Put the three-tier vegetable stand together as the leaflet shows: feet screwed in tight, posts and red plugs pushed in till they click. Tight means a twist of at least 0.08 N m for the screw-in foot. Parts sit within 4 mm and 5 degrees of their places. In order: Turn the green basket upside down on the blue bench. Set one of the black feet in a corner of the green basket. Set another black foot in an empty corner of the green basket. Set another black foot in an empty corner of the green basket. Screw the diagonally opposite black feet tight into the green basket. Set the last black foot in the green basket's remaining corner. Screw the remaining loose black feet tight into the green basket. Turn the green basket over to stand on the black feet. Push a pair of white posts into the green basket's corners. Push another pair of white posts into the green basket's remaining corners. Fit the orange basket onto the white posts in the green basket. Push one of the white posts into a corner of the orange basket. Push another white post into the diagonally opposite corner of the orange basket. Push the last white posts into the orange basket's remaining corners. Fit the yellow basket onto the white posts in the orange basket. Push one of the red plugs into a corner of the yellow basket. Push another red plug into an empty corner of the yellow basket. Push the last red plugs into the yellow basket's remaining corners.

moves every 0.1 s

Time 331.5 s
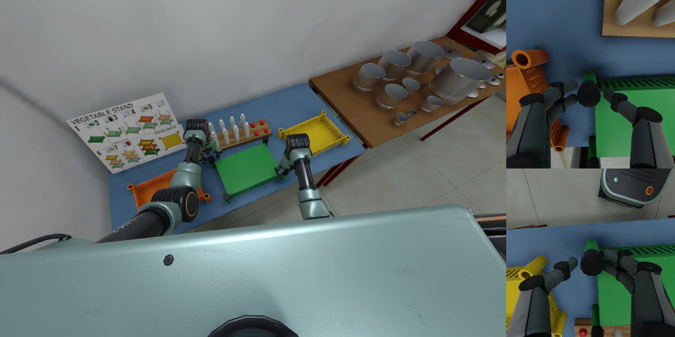C563 R538685343500600500413500451037t500472645i512527646m488527646e548626263 L446685360500600500591500542038t500528645i512473646m488473646e446613282

R499499499500445500500t500504500i500496500m500496500 L499499499500445500500t500496500i500504500m500504500
R499498499500446500500t500511500i500489500m500489500 L499499499500446500500t500489500i500511500m500511500
R499498499500449500500t500503500i500498500m500498500 L499499499500449500500t500497500i500502500m500502500
R499499500500469500500t500502500i500498500m500498500 L500498499500469500500t500499500i500502500m500502500
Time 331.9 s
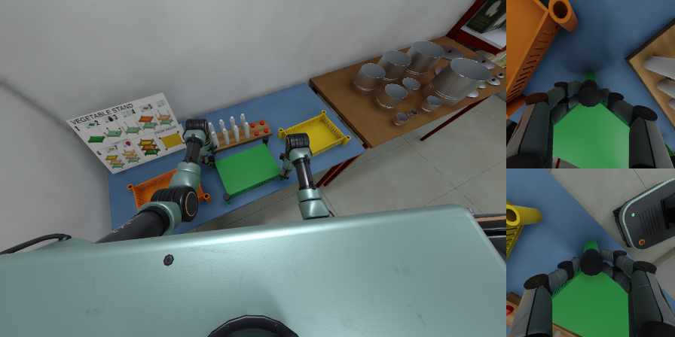C563 R538685343500600500475500403026t500478646i512521647m488521647e548626264 L445685360500600500533500594026t500522646i512479647m488479647e446613282

R500500499500488500500t500503499i500498499m500499499 L500498499500488500500t500497499i500502499m500502499
R500499499t500507498i500494499m500494499 L500499499t500492498i500506499m500506499
Rt500511497i500492498m500492498 Lt500489497i500509498m500509498
R500499499500504500500t500513495i500490497m500490497 L500499499500504500500t500488496i500510497m500510497
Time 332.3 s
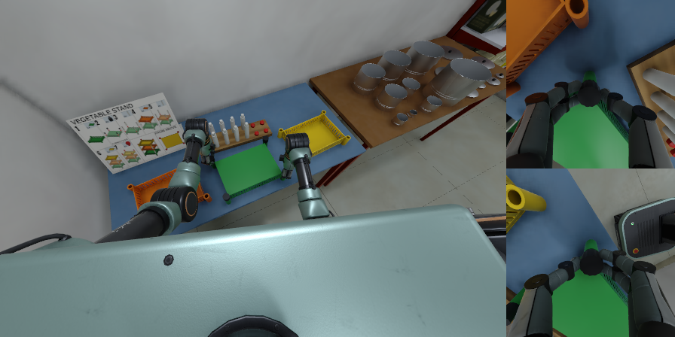C563 R538685343500600500486500401024t500479645i512520646m488520646e548626264 L445685360500600500523500597024t500521645i512480646m488480646e446613282

R500499499501522500500t500519492i500486495m500486495 L500499499500523500500t500482493i500515495m500515495
R501499499501542500500t500520492i500485495m500485495 L501499499500542500500t500480491i500515494m500515494
R501499499500551500500t500520492i500484495m500484495 L501499498500551500500t500479491i500516494m500516494
R501499499500553500500 L501499498501552500500m500516494
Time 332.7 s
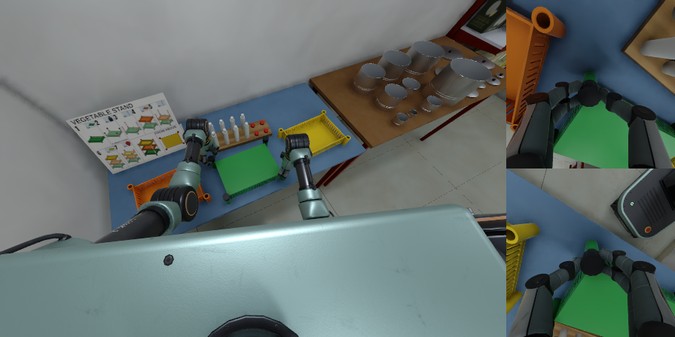C563 R538685343500600500438500421022t500481645i512520646m488520646e548626263 L446685360500600500568500573022t500520645i512480646m488481646e446613282

R500499498500553500500 L500499498501553500500
R500499498500553500500 L500499498500553500500
R500499498500552500500 L500499498500553500500
R500499498500553500500 L500499498500553500500
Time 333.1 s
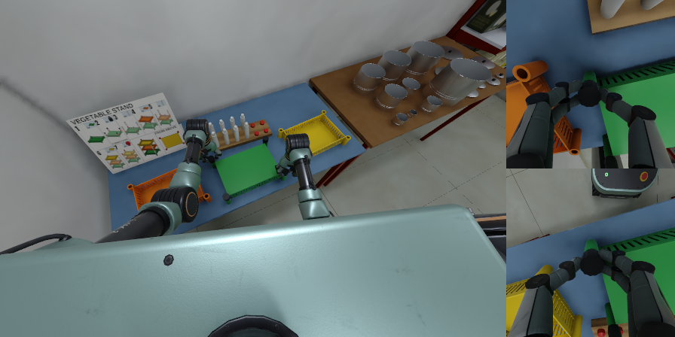C563 R538685343500600500402500479022t500480645i512519646m488519646e548626263 L446685360500600500599500512022t500520645i512480646m488481646e446613281

R500499498500554500500 L500499498500553500500
R500499498500554500500 L500499498500553500500
R500499498500552500500 L500499498500552500500
R500499499500552500500 L500499498500553500500
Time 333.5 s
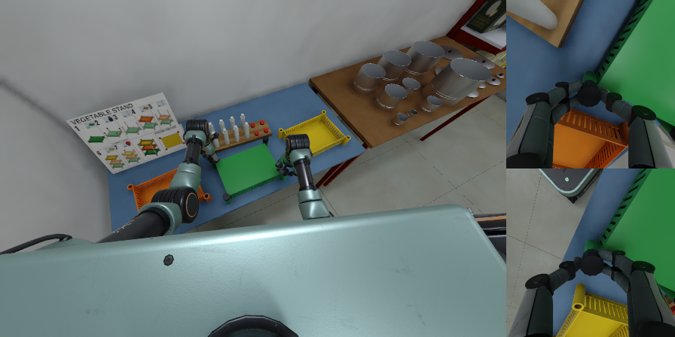C563 R538685342500600500424500564022t500480645i512519646m488519646e548626263 L446685360500600500571500430022t500520645i512480646m488481646e447613281

R499499499500552500500 L499499498500553500500
R499499499500554500500 L499499499500554500500
R499499499500554500500 L499499499500553500500
R499499499500554500500 L499499499500554500500
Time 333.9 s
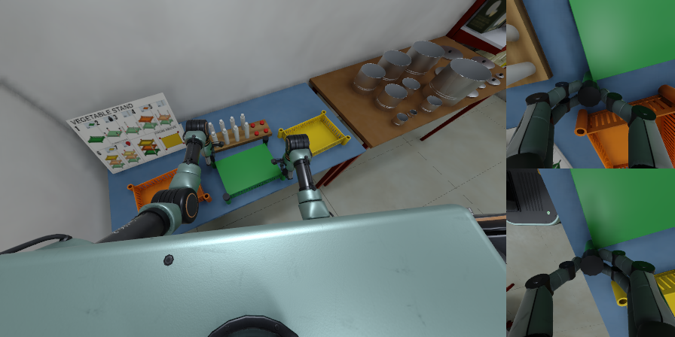C563 R538685342500600500493500600022t500480645i512519646m488519646e548626263 L445685360500600500499500400022t500520645i512480646m488481646e446613281

R499499499500552500500 L499499499500553500500
R499499499500553500500 L499499499500553500500
R499499499500553500500 L500499499500553500500
R499499499500553500500 L500499499500553500500
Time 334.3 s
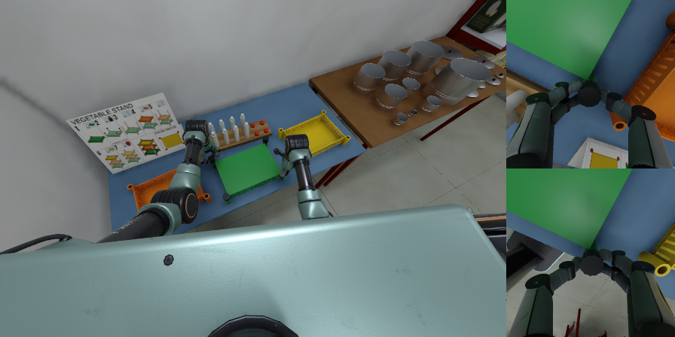C563 R538686342500600500558500581022t500480645i512519646m488519646e547626263 L445685360500600500435500424022t500520645i512480646m488481646e446613281

R499499500500553500500 L500499500500553500500
R499499500500552500500 L500499500500552500500
R500499500500552500500 L500499500500552500500
R500499500500553500500 L500499500500553500500
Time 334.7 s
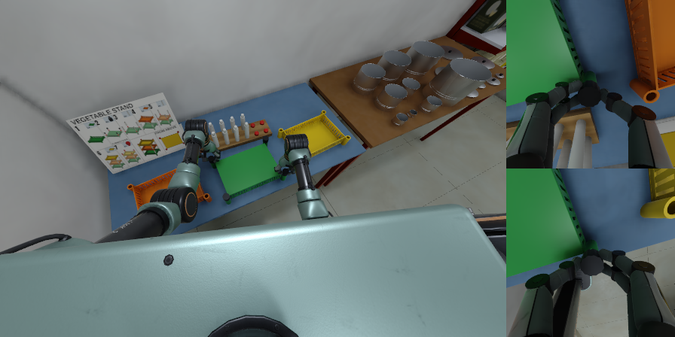C563 R537686342500600500600500506022t500480645i512519646m488519646e547626263 L445685360500600500400500503022t500520645i512480646m488481646e446613281

R500499500500553500500 L500499499500553501500
R500499500500551500500 L500499499500551501500
R501499500501532500500 L500499498500532500500i500518494m500514495
R500499500501512500500i500489496m500480493 L500499499500512500500i500520493m500511496
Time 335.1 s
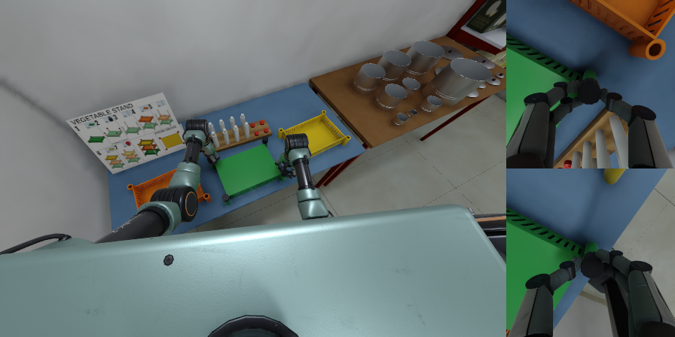C563 R537686342500600500584500446021t500481645i512516646m488522647e547626263 L445686360500600500421500561021t500519645i512478646m488485645e446613281

hold
R500499499500501500500 Lm500509497
Rt500515494i500493497m500484495 Lt500485494i500516495m500506498
Rt500505498i500498499m500495498 Lt500495498i500506499m500502499
Rt500499500i500501500m500501500 Lt500501500i500499500m500499500
Rt500498500i500502500m500502500 Lt500502500i500498500m500498500
Rt500497500i500503500m500503500 Lt500503500i500497500m500497500
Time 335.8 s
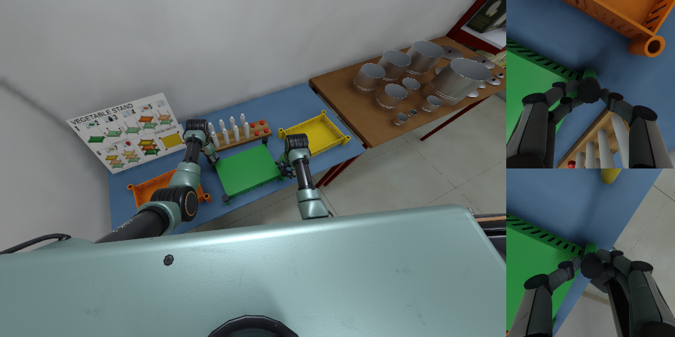C563 R537686343500600500582500442025t500478645i512517646m488524647e547626263 L445686360500600500423500564025t500522645i512475647m488484646e446613282

R500499499t500496500i500505500m500504500 Lt500504500i500497500m500496500
Rt500491500i500514500m500508500 Lt500508500i500492499m500486500
Ri500511501m500505500 Li500495500m500485501
Rt500495500 Lt500505501i500498500m500490501
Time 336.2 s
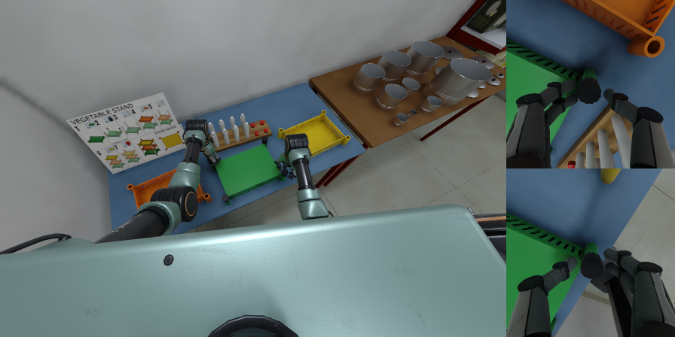C563 R538686343500600500581500442042t500470645i512528646m488530647e547626263 L445686360500600500424500564041t500529645i512469646m488471646e446613282

Lt500503500m500497500
Rm500499500
Lt500501500
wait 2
R500487499 L500486499
R500475499t500496500i500504500m500504500 L500475498t500504500i500495500m500495501
